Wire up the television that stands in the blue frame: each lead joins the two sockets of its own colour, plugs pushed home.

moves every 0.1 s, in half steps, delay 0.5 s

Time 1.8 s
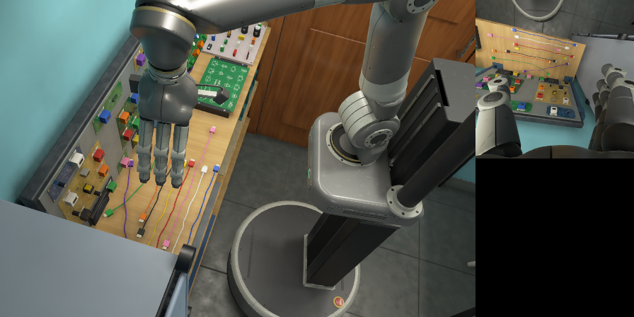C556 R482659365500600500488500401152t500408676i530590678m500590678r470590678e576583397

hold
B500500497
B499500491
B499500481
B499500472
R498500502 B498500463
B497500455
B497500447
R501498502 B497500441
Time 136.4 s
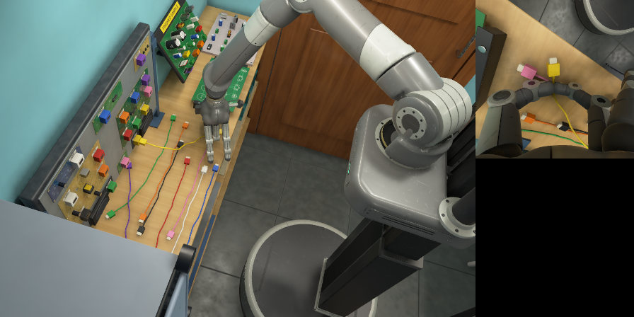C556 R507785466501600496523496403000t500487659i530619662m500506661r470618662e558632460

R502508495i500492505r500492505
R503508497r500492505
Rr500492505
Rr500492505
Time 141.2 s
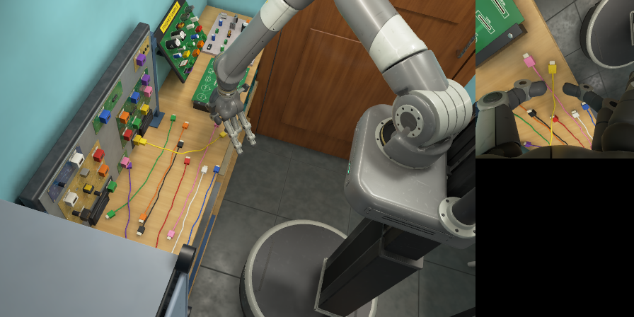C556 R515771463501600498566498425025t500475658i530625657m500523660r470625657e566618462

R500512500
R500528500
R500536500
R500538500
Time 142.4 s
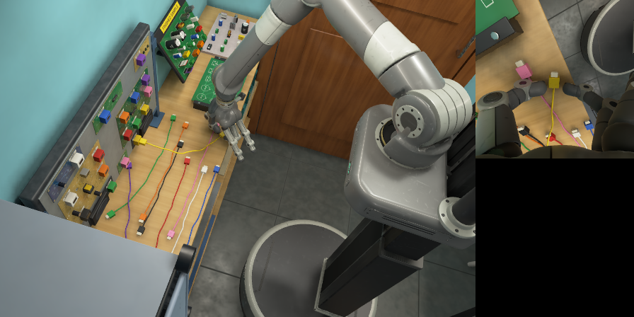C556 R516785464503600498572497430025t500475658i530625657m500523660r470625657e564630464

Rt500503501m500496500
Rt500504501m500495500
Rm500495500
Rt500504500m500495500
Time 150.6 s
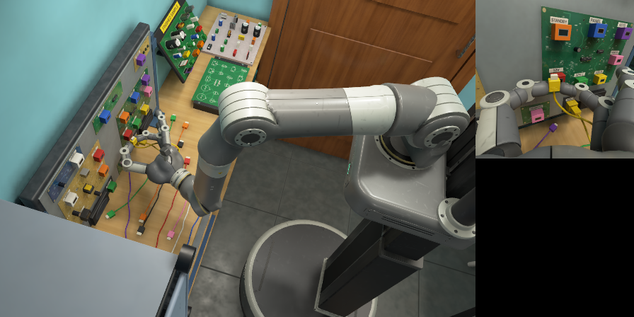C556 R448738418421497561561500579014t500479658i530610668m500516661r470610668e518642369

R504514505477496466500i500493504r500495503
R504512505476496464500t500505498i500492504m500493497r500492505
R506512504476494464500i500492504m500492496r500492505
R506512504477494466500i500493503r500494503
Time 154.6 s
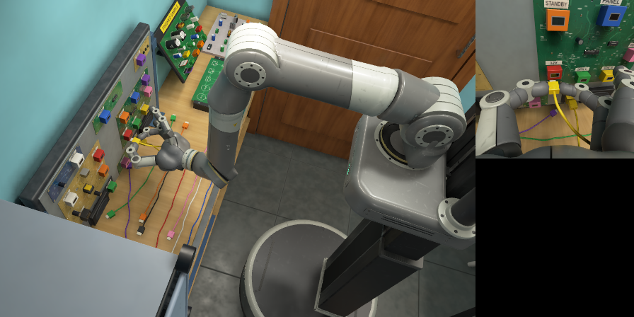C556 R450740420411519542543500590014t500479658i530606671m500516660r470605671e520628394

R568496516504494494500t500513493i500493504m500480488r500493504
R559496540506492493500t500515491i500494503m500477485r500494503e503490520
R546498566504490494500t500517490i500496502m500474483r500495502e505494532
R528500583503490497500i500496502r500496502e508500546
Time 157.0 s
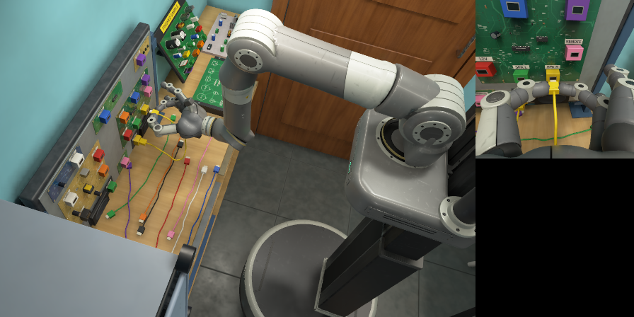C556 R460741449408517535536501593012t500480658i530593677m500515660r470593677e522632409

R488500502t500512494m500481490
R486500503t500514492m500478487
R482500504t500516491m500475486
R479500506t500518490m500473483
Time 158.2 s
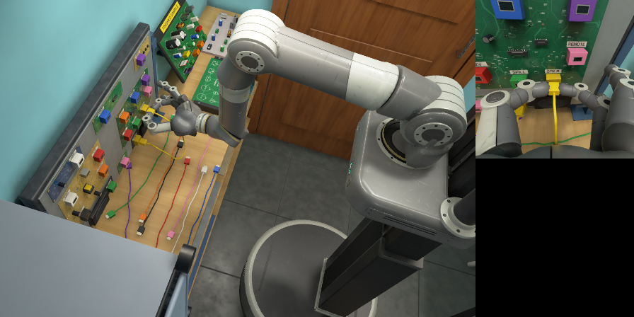C556 R455741451409521536537501593012t500480656i530594676m500515658r470594676e522630407

R469498509
R483498506
R498498501
R500498500
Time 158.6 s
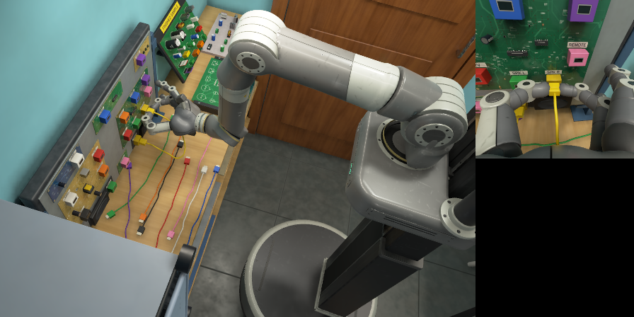C556 R455741451409521535537501593012t500481655i530594676m500516658r470594676e522630406

hold
hold
Rt500516491m500475485
Rt500505498m500490496
Rt500499500m500500501
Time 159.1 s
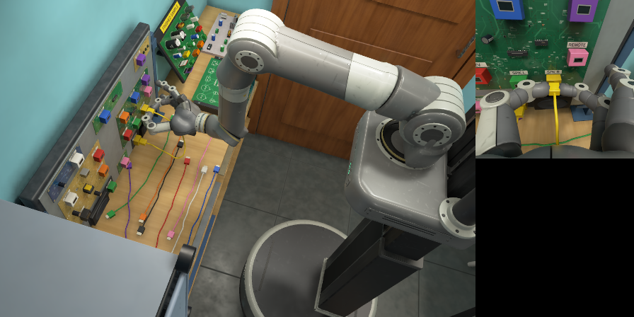C556 R455741451409521535536501593012t500480656i530594676m500515658r470594676e522630407

Rt500498500m500502500
Rt500497500m500503500
Rt500496500m500503500
Rt500495501i500514493m500505501r500514493
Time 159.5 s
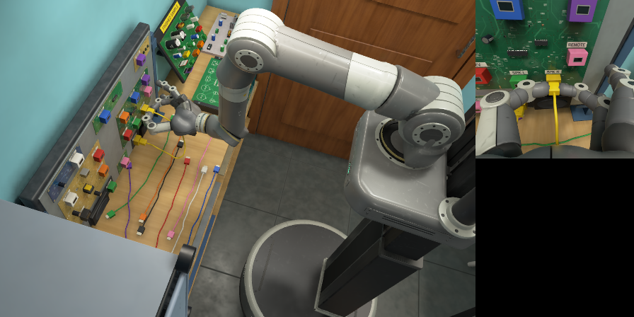C556 R455741451409521535536501593011t500480656i530594676m500515658r470594676e522630407

R498500501t500494502i500520489m500505501r500520489
Ri500517490
Rt500499501i500515490r500517488
R502498499i500511492
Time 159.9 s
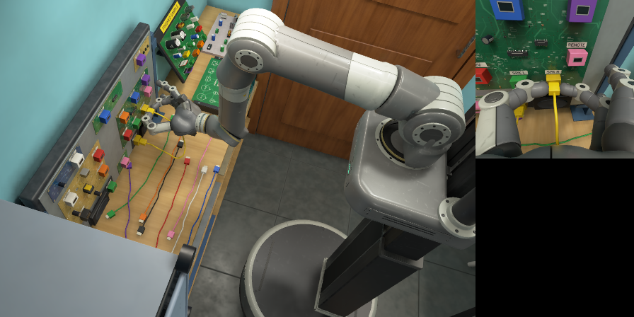C556 R455741451409521536537501593016t500478656i530594676m500518659r470594676e522630407

R513490495499500498500i500509493r500509493
R527482488500498494500t500501500i500506495r500505496
R546478479501496485500r500503497e504446475
R559480470502496471500i500503498
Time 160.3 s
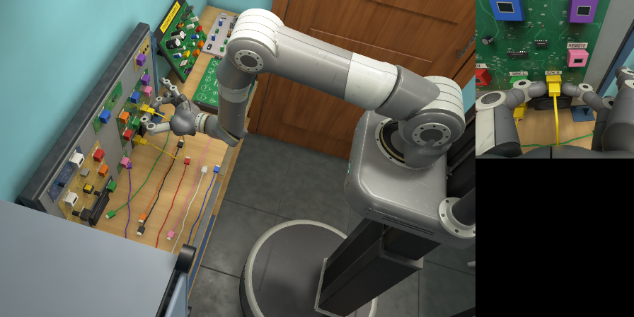C556 R455741451409520536537502593025t500474657i530608669m500522660r470609669e522630407

R563492458506494457500r500501499
R568506447511492447500e513420414
R567520437517490441500r500501500e514434393
R561528429519488440500e517450383
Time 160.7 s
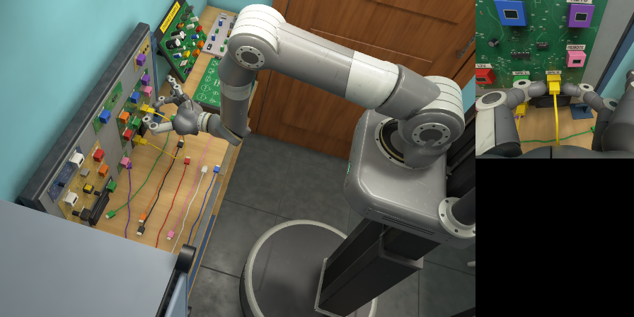C556 R458739449409523535536501593026t500474658i530622659m500523660r470623658e522626406

R552534421520486444500
R545538413519482446500
R534540407516478451500
R524540404511472455500
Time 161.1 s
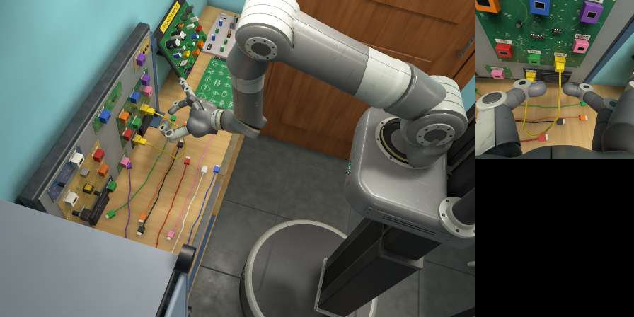C556 R472738440418547532530487595026t500474658i530625657m500523660r470624657e524610393

R513538402506466459500
R503536403500462464500
R495534406494458466500
R487530411492454467500
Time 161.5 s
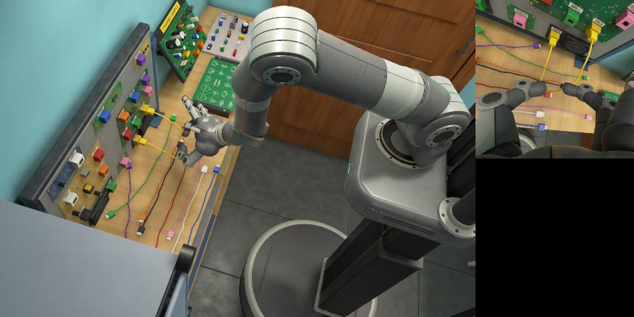C556 R485746423439572533508465593026t500474658i530625657m500523660r470625657e528602368

R481528418490450467500
R476528422488448466500
R473528431492448467500
R470528441495446470500
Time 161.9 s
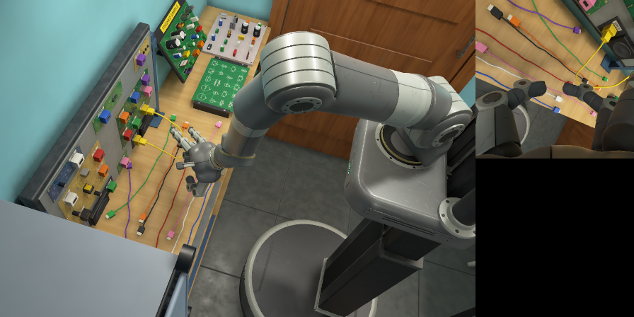C556 R489754401456587524474462589026t500474658i530625657m500523660r470625657e531601356

R471534449499450475500
R475538462501458480500
R487540475503470486500e480554522
R493534488504482492500
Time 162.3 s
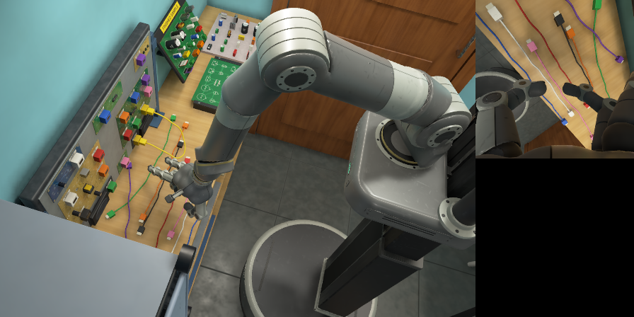C556 R486762382474596506435478573026t500474658i530625657m500523660r470625657e529600369

R498520494501490497500
hold
hold
hold
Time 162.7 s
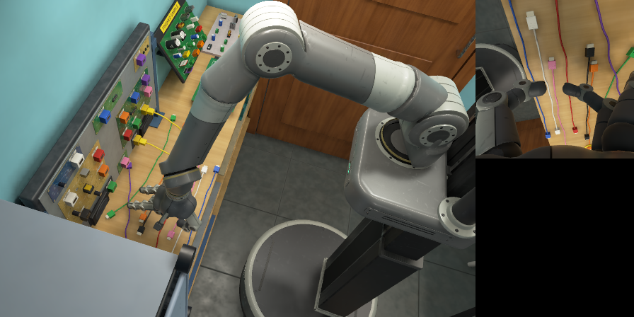C556 R481768371492600500411493546026t500474658i530625657m500523660r470625657e523610383

R501516502
R501534502
R501540502
R500538500
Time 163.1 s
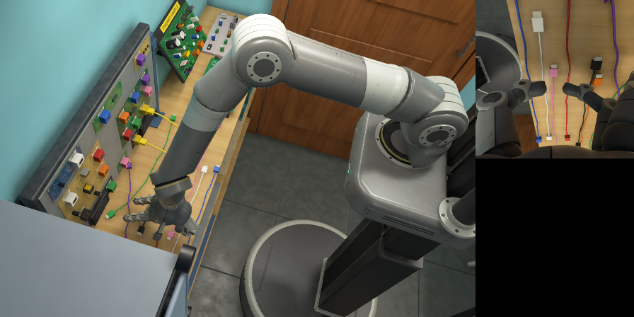C556 R479774368497600501406497534026t500474658i530625657m500523660r470625657e522616384

R500530500
R500520500
R500508500
hold
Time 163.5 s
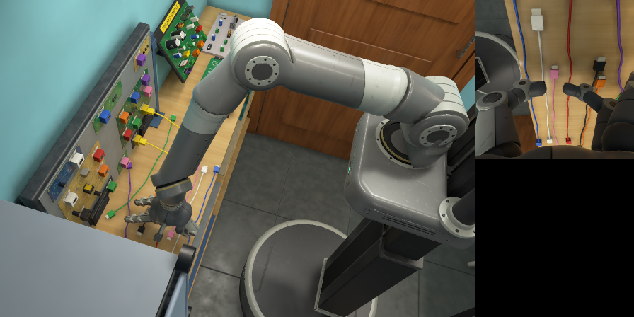C556 R480778369497600501406497534026t500474658i530625657m500523660r470625657e521619384

hold
Rt500504500m500496500
Rt500505500m500495500
Rm500495500
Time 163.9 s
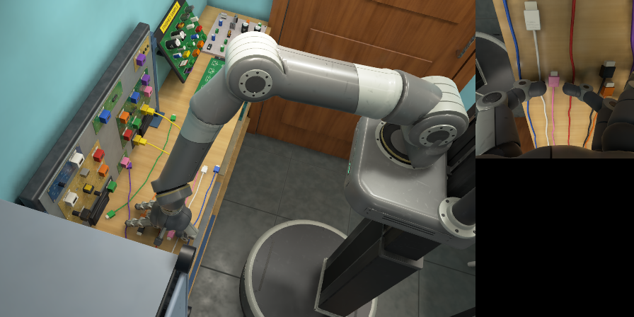C556 R479785369497600501406497534026t500474658i530625657m500523660r470625657e519625383

Rt500504500m500495500
Rm500495500
Rt500503500m500495500
Rt500499500m500499500
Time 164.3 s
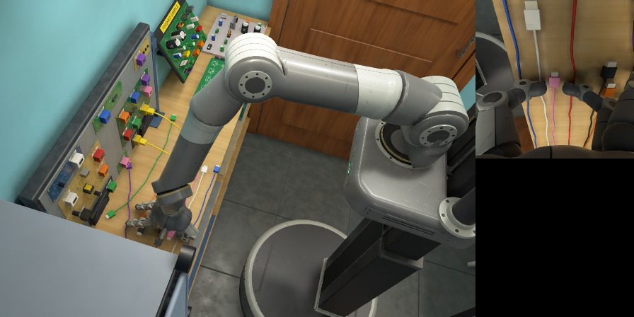C556 R480785369497600501406497534025t500475658i530625657m500523660r470625657e519625383

Rt500501499i500498501m500497498r500498501
Rt500501498i500494505m500496497r500494505
R501496502t500503498i500493506m500495497r500493506
R499490504t500503499i500492506m500495498r500492506
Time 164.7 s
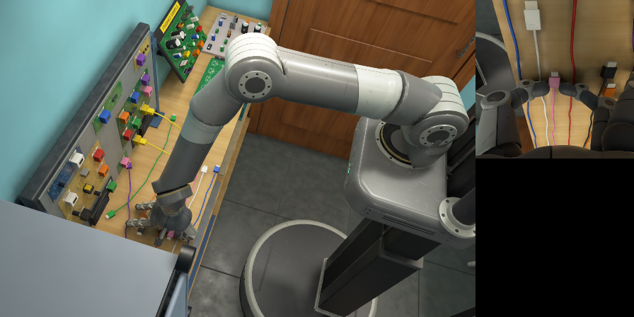C556 R479785369497600501406497534014t500479658i530625657m500517660r470625657e519625383

R495490508i500492506r500492506
R491496512t500503499i500492506m500496499r500492506
R493504511t500504498i500492505m500495498r500492505
R498510507i500492505r500492505
Ri500492505r500492505
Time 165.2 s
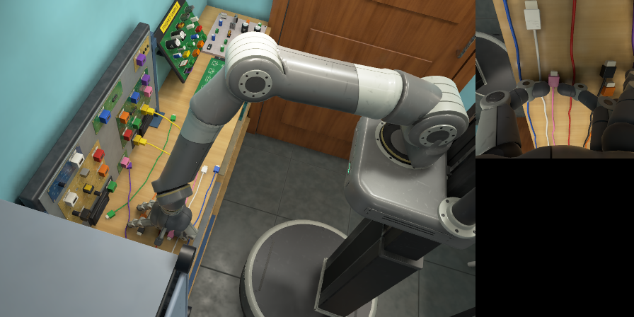C556 R479784369497600501406497534011t500480657i530619662m500514659r470619662e519625383

R499502503t500504499i500492505r500492505
Ri500492505m500494498r500492504
hold
R502502499500500500500i500497501r500496502
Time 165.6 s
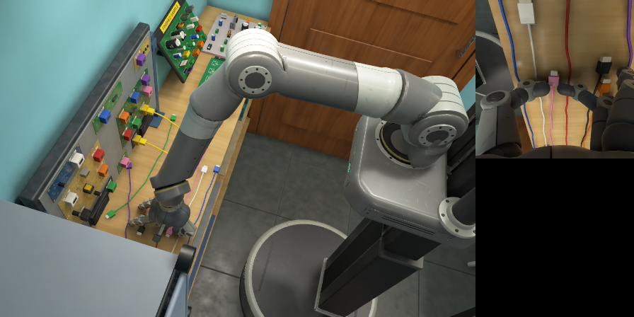C556 R478784371497600501406497534011t500480658i530611668m500514660r470611668e519625385

Rt500502499i500502499m500497498r500503498
Rt500498499i500510494m500503499r500513492
Rt500495500i500520486m500508500r500512493
Rt500494500i500519486m500509500r500519487
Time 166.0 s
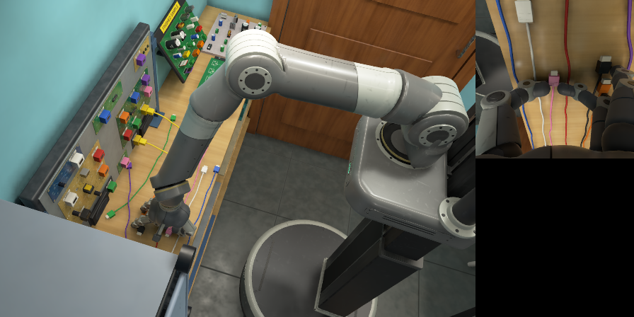C556 R478784371497600501406496534011t500480658i530602673m500514660r470602673e519625385

Rm500507501r500514490
Ri500508494r500511491
Rm500501500
hold
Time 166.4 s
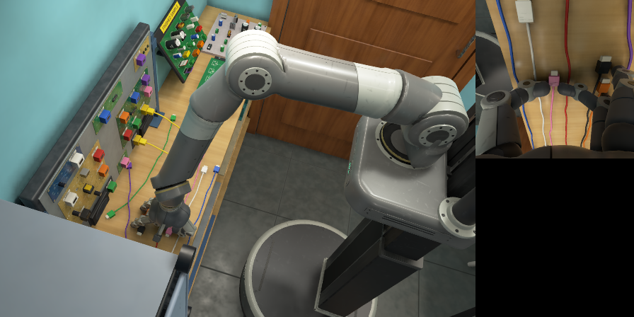C556 R478784371496600501406496534011t500480657i530604672m500515660r470604672e519625385

R501504502
R501510502r500503497
R500512500
R499510498
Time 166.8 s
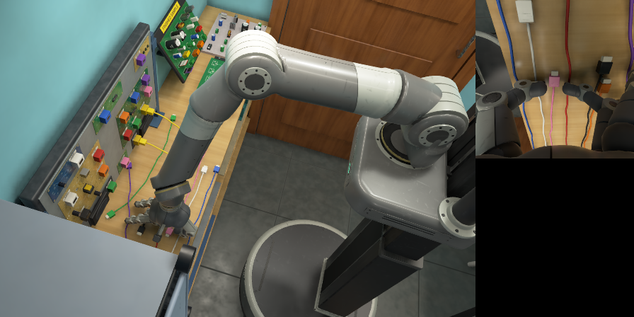C556 R478784371497600501406496534024t500475657i530623659m500523660r470623659e519625385

R500508500t500501501
Rm500500501
hold
hold
Rt500500501m500496501r500502498
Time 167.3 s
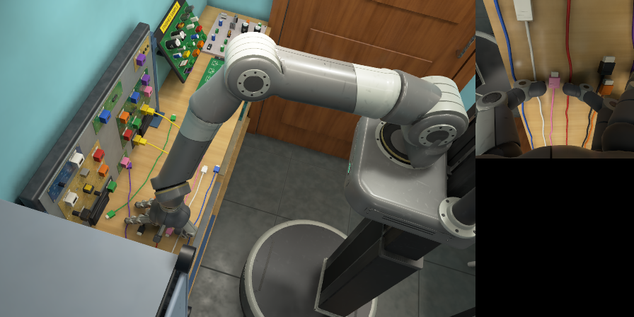C556 R478786372497600501406497534025t500474657i530625657m500523660r470622659e519627385

hold
Rm500496500
Rt500502499i500499501m500498499
Rt500504499i500496503m500496498r500501499
Rt500502500i500499500m500498500r500503497
Rt500503499i500498502m500496499r500501499
Rt500504499i500493506m500494498r500497502
Rt500505499i500492506m500494498r500494505
